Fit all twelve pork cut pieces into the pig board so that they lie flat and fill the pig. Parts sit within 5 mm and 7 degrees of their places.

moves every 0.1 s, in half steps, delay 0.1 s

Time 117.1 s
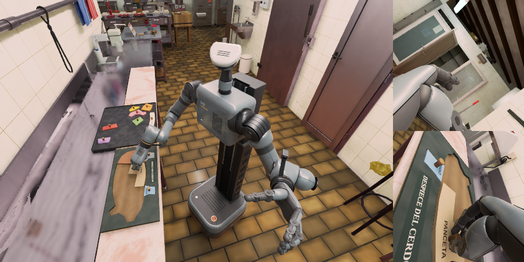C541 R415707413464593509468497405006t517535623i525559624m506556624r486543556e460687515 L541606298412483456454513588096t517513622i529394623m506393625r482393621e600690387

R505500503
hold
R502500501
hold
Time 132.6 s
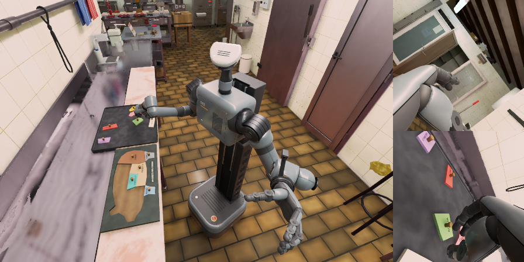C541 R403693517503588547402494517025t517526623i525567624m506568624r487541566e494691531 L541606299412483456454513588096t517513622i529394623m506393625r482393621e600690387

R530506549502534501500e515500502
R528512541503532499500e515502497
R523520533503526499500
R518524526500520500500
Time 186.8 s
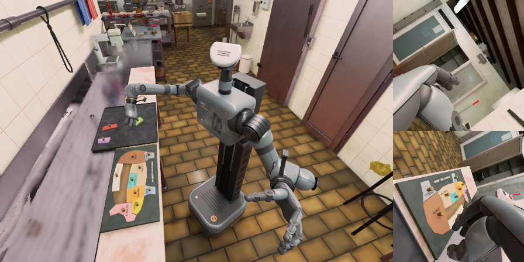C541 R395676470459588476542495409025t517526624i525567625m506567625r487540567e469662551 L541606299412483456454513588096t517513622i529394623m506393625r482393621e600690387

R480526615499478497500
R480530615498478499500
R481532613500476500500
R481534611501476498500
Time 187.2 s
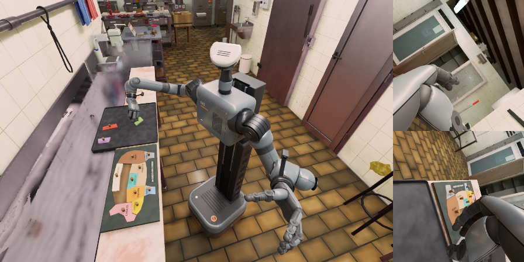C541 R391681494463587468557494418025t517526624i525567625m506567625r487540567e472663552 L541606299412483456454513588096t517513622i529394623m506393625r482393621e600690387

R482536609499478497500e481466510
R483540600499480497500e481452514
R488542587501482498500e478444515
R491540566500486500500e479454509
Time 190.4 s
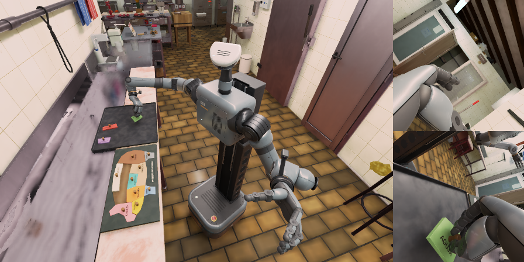C541 R386696525472587460574493433006t517534623i524557625m506557625r487541559e465651554 L541606299412483456454513588096t517513622i529394623m506393625r482393621e600689387

R513470411500534500500r500501498e545506518
R513482399500536500500
R512494397500538500500
R512498397499540502500
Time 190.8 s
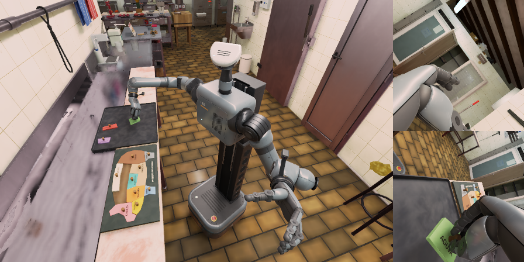C541 R388690506463588469556494417006t517534623i524557625m506557624r486542557e474651558 L541606299412483456454513588096t517513622i529394623m506393625r482393621e600690387

R514500398499540502500e525498509
R514500398499538502500e511486509
R512500397499538502500
R511500394499538502500
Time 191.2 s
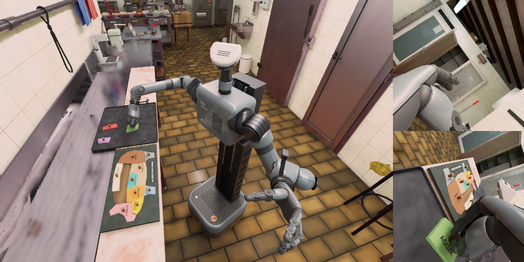C541 R390690485456588481530495405006t517534623i524557625m506557624r486542556e478650560 L541606299412483456454513588096t517513622i529394623m506393625r482393621e600690387

R513500395499538502500
R513500395499538502500
R513498395497538501500
R510498396497538501500e438540459
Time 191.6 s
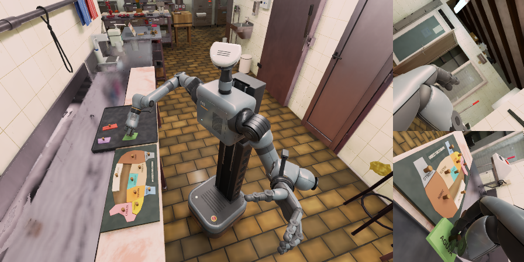C541 R392691464453588495502495400006t517534623i524557625m506557624r486542556e471644559 L541606299412483456454513588096t517513622i529394623m506393625r482393621e600690387

R509498397499538502500e435570441
R508498395499540502500e431582423
R508498395499540502500e430582404
R508498395499538502500e433578390
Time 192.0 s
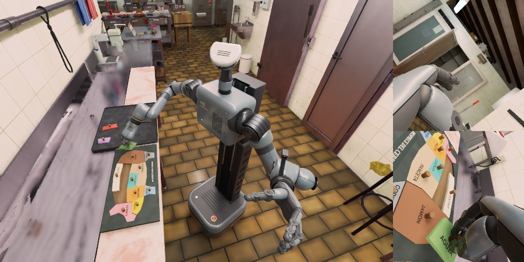C541 R394691443453588509473495404006t517534623i524557625m506557624r486542556e457656547 L541606299412483456454513588096t517513622i529394623m506393625r482393621e600690387

R509498397499536502500
R509498397499538502500
R509498397500538500500
R509498397500538500500
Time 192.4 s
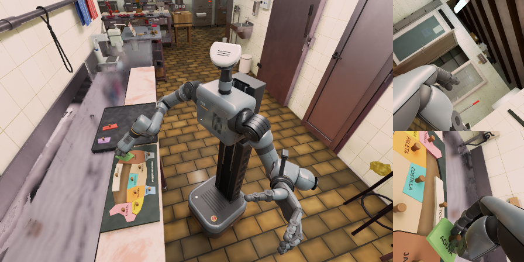C541 R397691421457588522447495415006t517534623i524557625m506557624r486542556e444671521 L541606299412483456454513588096t517513622i529394623m506393625r482393621e600690387

R509498397500536500500t502512496m500496498r500501500
R509498397500536500500
R506498398500538500500
R506500398500538500500
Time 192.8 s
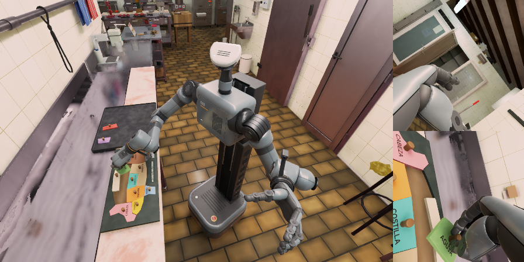C541 R399690399466588533426496433006t517534623i524557625m506557624r486543556e439675490 L541606299412483456454513588096t517513622i529394623m506393625r482393621e600690387

R508504399500536500500
R507508401500536500500
R507518410499534502500
R504528422499528502500
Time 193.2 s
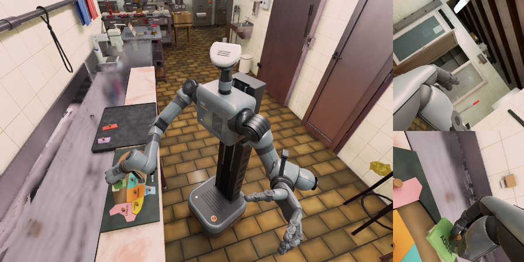C541 R401691378476588542410496457006t517534623i524557625m506557624r486543556e443670460 L541606298412483456454513588096t517513622i529394623m506393625r482393621e600690387

R502540451500518500500
R499548477498508499500
R498544495
R497530501498500499500
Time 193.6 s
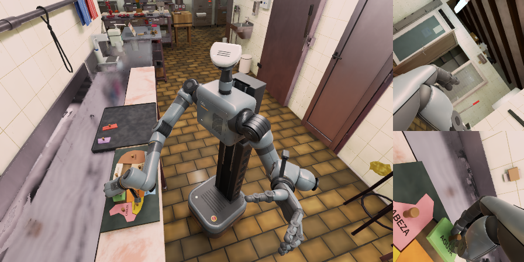C541 R402700368481587545405496468006t517534623i524557625m506557624r486543556e451665444 L541606298412483456454512588096t517513622i529394623m506393625r482393621e600690387

R499516502
R500506500
hold
hold
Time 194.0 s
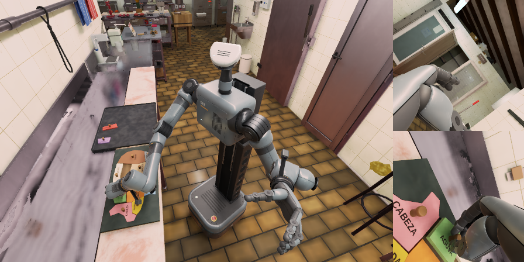C541 R402703368481588544405496468006t517534623i524557625m506557624r486543556e452666444 L541606298412483456454513588096t517513622i529394623m506393625r482393621e600690387

hold
hold
R499502502497500501500
R498504503491498500500e488510521
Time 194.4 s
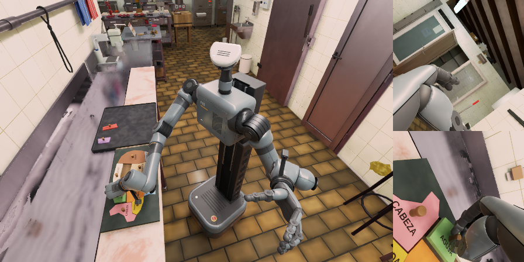C541 R402703369481588544405496468006t517534623i524557625m506557624r486543556e452666444 L541606299412483456454513588096t517513622i529394623m506393625r482393621e600690387

R500506504489496499500
R500508504
R499508502
R500510500
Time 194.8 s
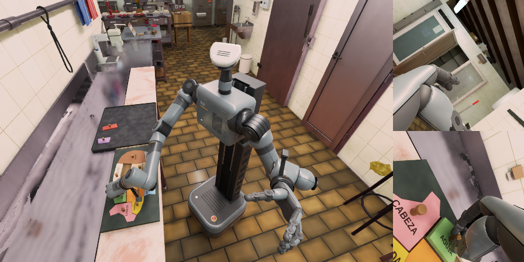C541 R401704369481590539406495466006t517534623i524557625m506557624r486543556e450668448 L541606299412483456454513588096t517513622i529394623m506393625r482393621e600690387

R501510498
R501510498
R500506500
R500502500
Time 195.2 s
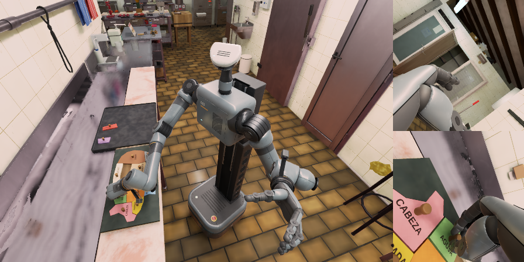C541 R402706369481590539406495466006t517534623i524557625m506557624r486543556e450668448 L541606298412483456454513588096t517513622i529394623m506393625r482393621e600690387

hold
R501500498
hold
hold
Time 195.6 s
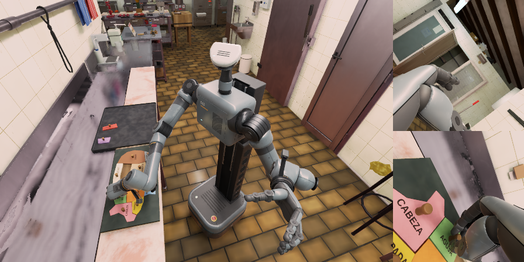C541 R402707369481590539406495466006t517534623i524557625m506557624r486543556e451668448 L541606298412483456454513588096t517513622i529394623m506393625r482393621e600690387

hold
R500500500500502500500t501505499i500496499m500498500
Rt499500500i500499500m500499500
Rt500499500i500501500m500501500
R500500500t500499500i500502500m500502500
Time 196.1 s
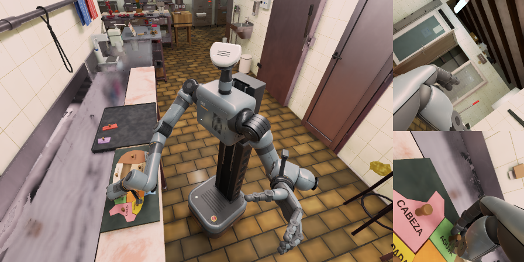C541 R402707368481590539406495467009t517532624i524558625m506558625r486543556e451668447 L541606298412483456454513588096t517513622i529394623m506393625r482393621e600690387

R500498500t500498500i500502500m500503500
R500496500t500498500i500503500m500503500
R500496500t500495500i501507500m500506500r500498504
Rt500497500r500497506
Rt500499500i500503499m500503500r500498507
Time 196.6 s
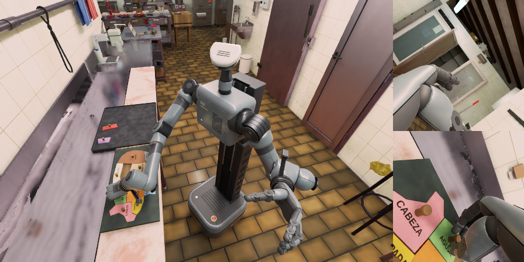C541 R402706368481590539406495467016t517530624i525562625m506562625r486543557e451668447 L541606298412483456454513588096t517513622i529394623m506393625r482393621e600690387

Rr500499506
R500498500t500499500i500502500m500502500
R500486500t500498500i500503500r500500502
R499472502m500502500r500500501
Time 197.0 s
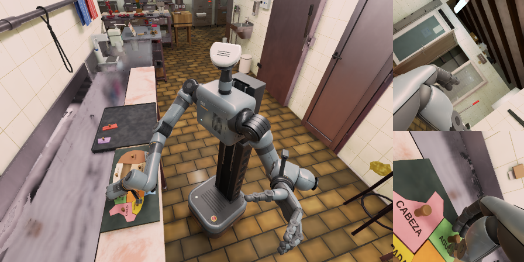C541 R402706368481590539406495467021t517528624i525565625m506565625r487540565e451668447 L541606298412483456454513588096t517513622i529394623m506393625r482393621e600690387

R494454506r500500501
R487444516500502500500
R471452539502502501500
R453468563502502501500
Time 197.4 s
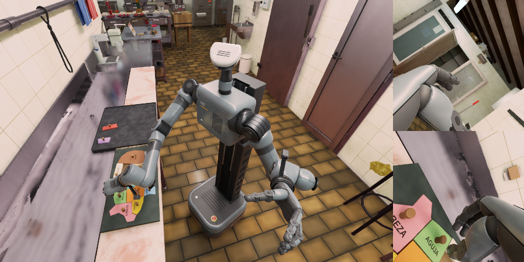C541 R400697370481590539406495467024t516527624i525568625m506567625r487540567e448666448 L541606298412483456454513588096t517513622i529394623m506393625r482393621e600690387

R442482580502502501500e462508564
R435490587502504501500e464508569
R436496590502504501500e470510570
R439500589e476512571
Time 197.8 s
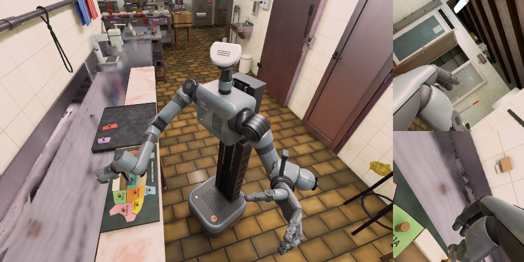C541 R389692385481590540405494469024t516527624i525568625m506567625r487540567e441668460 L541606299412483456454513588096t517513622i529394623m506393625r482393621e600689387

R440500590502502501500e479508571
R440500590503504502500
R441500593
R443500594502502501500
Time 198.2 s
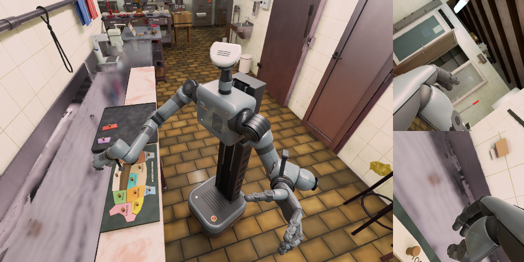C541 R376692405481589542405494471024t516527624i525568625m506567625r487540567e437670476 L541606298412483456454513588096t517513622i529394623m506393625r482393621e600690387

R445500595503502499500
R446500593502504501500
R447500594502504501500e494490568
R448502597
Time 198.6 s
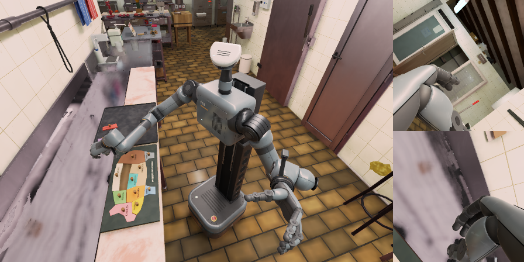C541 R364692425482588543404494473024t516527624i525568625m506567625r487540567e435670490 L541606299412483456454513588096t517513622i529394623m506393625r482393621e600690387

R450500598502502501500
R453502597502502501500
R453502597502504501500
R455504596502504501500
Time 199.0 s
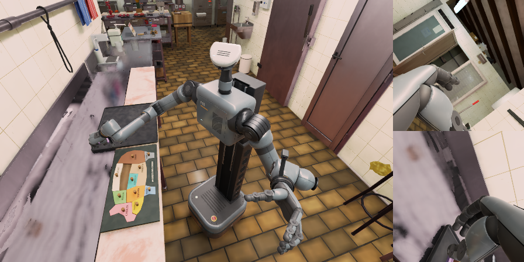C541 R353692446482588544404494474024t516527624i525568625m506567625r487540567e435668504 L541606299412483456454513588096t517513622i529394623m506393625r482393621e600690387

R458508591503502502500
R464514581502502501500
R471520564502502501500e507490533
R481524547
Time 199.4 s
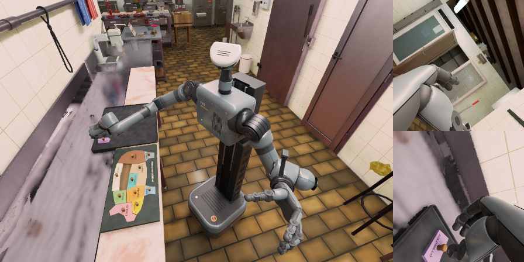C541 R344694466483587546403494476024t516527624i525568625m506567625r487540567e437666514 L541606299412483456454513588096t517513622i529394623m506393625r482393621e600690387

R490526526
R496522511
R499514502
hold
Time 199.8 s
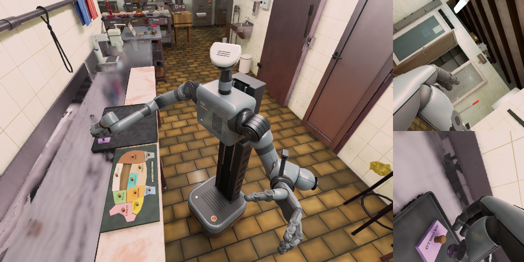C541 R341699472483587546403493477024t516527624i525568625m506567625r487540567e439666518 L541606299412483456454513588096t517513622i529394623m506393625r482393621e600690387

hold
hold
R500508500
R500518500m500499500
R500528500i500499500
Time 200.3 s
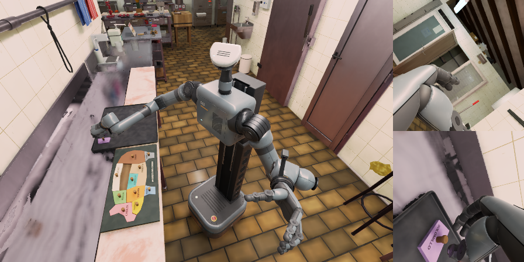C541 R341700472483587546403493477024t516527624i525568625m506567625r487540567e439666518 L541606299412483456454513588096t517513622i529394623m506393625r482393621e600690387

R500530500t500503500i500498500m500497500
R500524500t500505500i500495500m500494500
R500516500
Rt500504500i500495500m500494500
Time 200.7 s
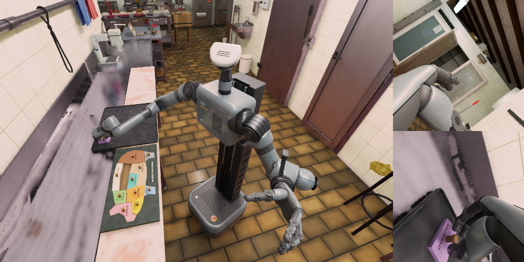C541 R341706472483587547403493477019t517529624i525566625m506564625r487540567e440668517 L541606299412483456454513588096t517513622i529394623m506393625r482393621e600690387

Rt500504500i500495500m500494500
Rt500504500i500495500m500494500
R500500500t500499500i500495500m500499499
Rt500499500i500495500
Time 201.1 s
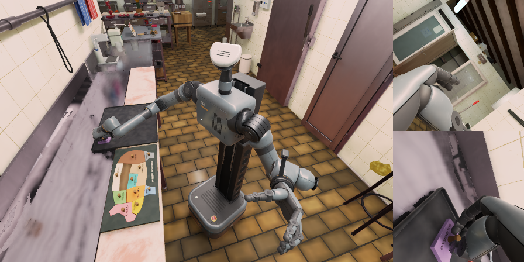C541 R341707472483587546403493477010t517533624i525559625m506558626r487540567e440668517 L541606299412483456454513588096t517513622i529394623m506393625r482393621e600690387

Rt500503500i500499500m500497499
Rt501509498i500499499m500495499r500500499
Rt501512497i500498498m500494498r500500497
R500498500i500497499
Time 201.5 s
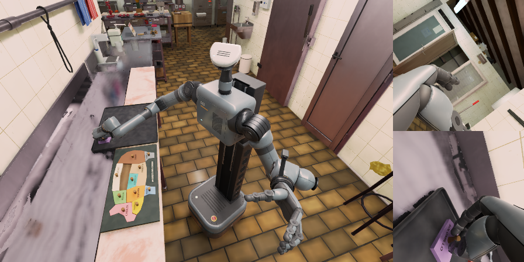C541 R341707472483587547403493477009t516532624i524557625m506557625r487540566e440668517 L541606299412483456454513588096t517513622i529394623m506393625r482393621e600690387

R500486500i500495498m500493497r500500497
R500472500t501510497r500500497
R500454500r500500497
R505440496500498500500t501511497i500496499r500500497
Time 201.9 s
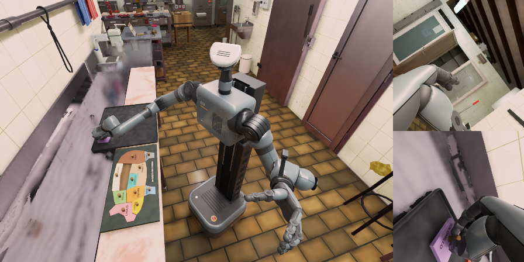C541 R341704472483587547403493477007t517533624i524557624m506557625r487540562e439667517 L541606299412483456454513588096t517513622i529394623m506393625r482393621e600690387

R517440482500488500500r500500497
R530450466500476500500
R541466456500468500500t501512497r500501498
R546480450501464498500e510490526
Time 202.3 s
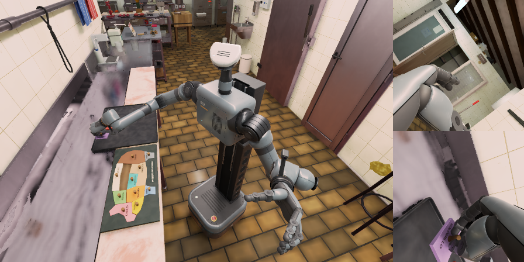C541 R344692468478587545406493468007t517534624i524557624m506556625r487540559e439665520 L541606298412483456454513588096t517513622i529394623m506393625r482393621e600690387

R547492448501464498500t501513496i500495498m500493497r500501499e511492525
R547496448498464499500r500501499
R547500448498464499500r500501499
R547500448500464500500r500501499
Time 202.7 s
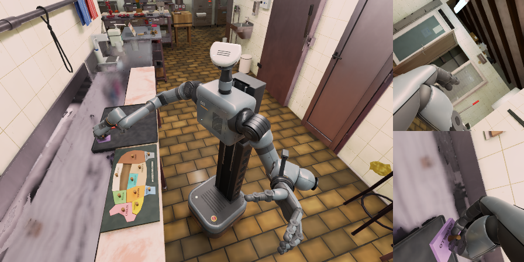C541 R354690457467587538417493444006t517534624i524557624m506556625r487542557e441663525 L541606299412483456454513588096t517513622i529394623m506393625r482393621e600689387

R549500449500462500500
R549500449500462500500
R549500449499464497500
R549500449499464497500
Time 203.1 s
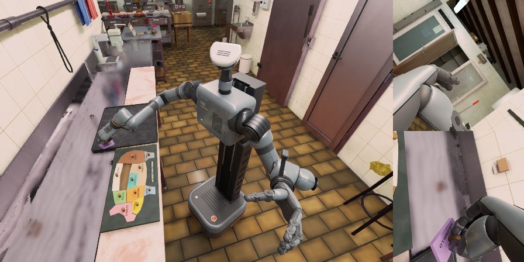C541 R363690446458586527436493424006t517534624i524557624m506556625r486543556e443663528 L541606299412483456454513588096t517513622i529394623m506393625r482393621e600689387

R551500450500464500500
R550500452500464500500
R550500452498462499500
R551500450498462499500
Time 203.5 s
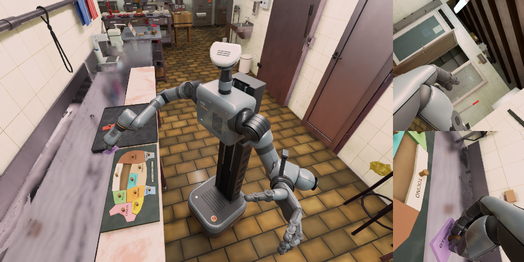C541 R374690435452587516458494409006t517534624i524557624m506556625r486543556e444662530 L541606298412483456454513588096t517513622i529394623m506393625r482393621e600689387

R552500451500464500500
R551500453500464500500
R551504453499464497500t500513496
R551508453499464497500
